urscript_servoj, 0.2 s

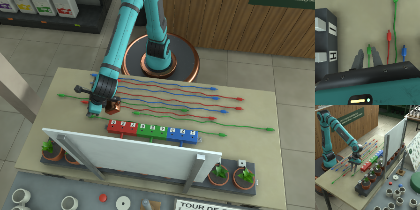R joints 9 5 108 -32 59 -96, 695 -208 61, 11 -49 -87, -98 -21 0, 25. Camera 1138 201 1023, -48 -10 -87, -17 99 -2
servoj([0.1624, 0.0807, 1.8893, -0.5671, 1.0376, -1.6820])
rq_move(198)

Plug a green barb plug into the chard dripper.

servoj([0.1618, 0.0894, 1.9106, -0.5767, 1.0129, -1.6628])
